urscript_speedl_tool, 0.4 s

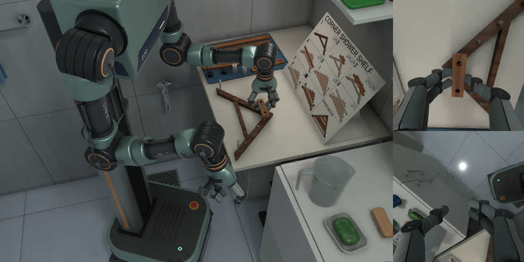R 45 933 557, 22 97 -12, -79 25 56, 36, tips 0 -27 145, 12 26 147, -12 26 147. L 201 1040 1018, 4 100 1, -99 4 -16, 20, tips 0 19 145, 12 -18 146, -12 -18 146. Base. Camera 1098, -4 75 66, 100 5 0

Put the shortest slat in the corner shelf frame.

speedl(in_tool([0.000, 0.000, 0.000, 0.00, 0.00, 0.00]), a=5) # right
rq_move(182) # right
set_thumb([0.000, 0.000, 0.000]) # right
set_index([0.000, 0.000, 0.000]) # right
set_middle([0.000, 0.000, 0.000]) # right
speedl(in_tool([0.017, 0.007, 0.014, 0.00, 0.00, 0.02]), a=5) # left
rq_move(244) # left
set_thumb([0.000, 0.000, 0.000]) # left
set_index([0.000, 0.000, 0.000]) # left
set_middle([0.000, 0.000, 0.000]) # left
set_base([0.000, 0.000, 0.000])
